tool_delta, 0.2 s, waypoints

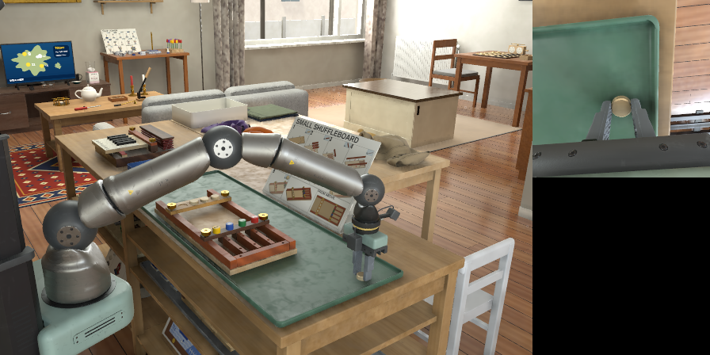R 245 669 1156, 0 100 0, 56 0 -83, 26. Base. Camera 693, 0 34 94, 100 0 0

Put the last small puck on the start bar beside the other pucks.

R496489460500500501474 B500500500
